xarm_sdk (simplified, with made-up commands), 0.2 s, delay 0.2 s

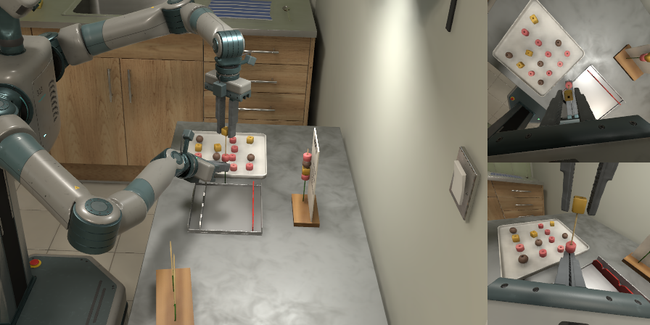R 635 -29 61, 55 72 -43, 80 -60 0, 2. L 639 -24 178, -1 0 -100, 80 -60 0, 29. Base. Camera 695 -1573 1005, 0 86 -51, 100 2 3
right.set_servo_cartesian([635.0, -28.7, 60.7, 179.5, -64.3, 53.3])
right.set_gripper_position(11)
left.set_servo_cartesian([639.1, -23.6, 178.3, -179.7, 0.4, 53.2])
left.set_gripper_position(194)
base.move(0.0, 0.0, 0.0)

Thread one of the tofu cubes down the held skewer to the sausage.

right.set_servo_cartesian([635.4, -29.0, 58.8, 179.5, -63.9, 53.2])
right.set_gripper_position(0)
left.set_servo_cartesian([638.4, -23.7, 194.0, -179.8, 0.4, 53.2])
base.move(0.0, 0.1, 0.0)
